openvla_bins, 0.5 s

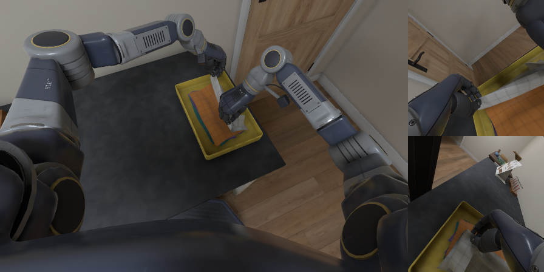R 95 -58 648, 1 43 90, -92 36 -16, 0, tips 16 42 123, 21 56 125, 4 51 126, -13 48 121, -27 51 109. L 41 -242 714, 0 44 90, -92 35 -17, 0, tips 16 -44 122, 22 -58 125, 4 -59 125, -12 -54 121, -28 -56 110. Base. Head 6 64. Camera 653, 0 -43 -90

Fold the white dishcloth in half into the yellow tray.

119 137 136 128 128 128 0 128 128 128 128 128 128 128 128 128 128 128 128 128 128 128 112 139 137 128 128 128 0 128 128 128 128 128 128 128 128 128 128 128 128 128 128 128 128 128 128 128 128
